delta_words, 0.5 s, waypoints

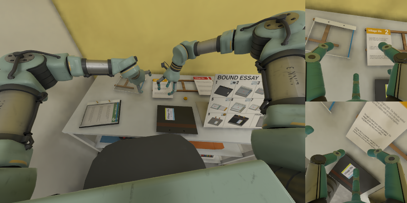R 82 453 466, -24 97 -2, 97 24 8, 64, tips 0 -40 147, 35 20 147, -34 20 147. L -73 419 504, 11 79 60, 83 -40 38, 120, tips 0 68 146, 59 -34 147, -59 -34 147. Base. Head -8 51. Camera 1339, 0 78 63, 100 0 0

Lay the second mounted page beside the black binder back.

R near 1 open 1t500500500i500501500m499500500 L near 1 close 1t500500500i500500500m500500500 B501501481
